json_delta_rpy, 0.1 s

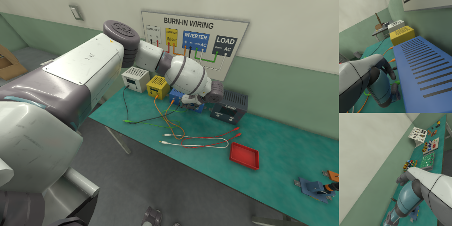R 361 -540 302, 87 45 -19, 43 -89 -13, 119, tips 21 -14 152, 30 130 154, 6 130 155. L 710 146 45, 15 3 -99, 14 -99 0, 4, tips 24 -41 133, 27 -76 136, 9 -54 92. Base. Head 26 51. Camera 191 33 624, 57 28 -77, 44 -90 0

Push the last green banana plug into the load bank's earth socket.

{"left": {"position": {"x": -9.5, "y": 2.1, "z": 6.6}, "rotation": {"roll": -0.1, "pitch": -0.1, "yaw": 2.2}, "grip": 0.04}}
